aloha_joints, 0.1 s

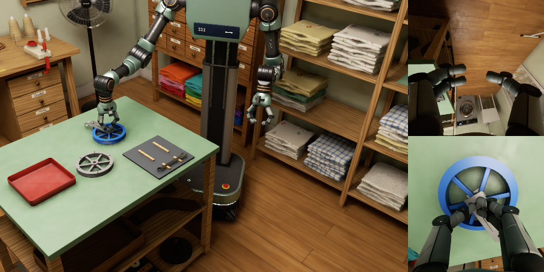R joints 23 25 68 23 -93 41, 521 -434 51, 0 0 -100, 65 -76 -1, 0, tips 0 -9 145, 12 8 146, -12 8 146. L joints -8 12 125 11 -94 -110, 442 272 137, 38 0 -93, 42 89 17, 32, tips 0 25 129, 12 -24 131, -12 -24 130. Torso joints 786. Base. Camera 1990 300 1087, -82 -15 -56, -20 98 4
[-0.136, 0.213, 2.179, 0.187, -1.641, -1.920, 0.25, 0.000, 0.025, 0.129, 0.012, -0.024, 0.131, -0.012, -0.024, 0.130, 0.398, 0.436, 1.187, 0.404, -1.620, 0.710, 0.00, 0.000, -0.009, 0.145, 0.012, 0.008, 0.146, -0.012, 0.008, 0.146, 0.786, 0.000, 0.000, 0.000]

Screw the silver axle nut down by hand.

[-0.135, 0.213, 2.178, 0.186, -1.641, -1.920, 0.25, 0.000, 0.025, 0.130, 0.012, -0.024, 0.130, -0.012, -0.024, 0.130, 0.403, 0.432, 1.178, 0.401, -1.616, 1.222, 0.00, 0.000, -0.004, 0.143, 0.012, 0.005, 0.145, -0.012, 0.006, 0.145, 0.786, 0.000, 0.000, 0.000]
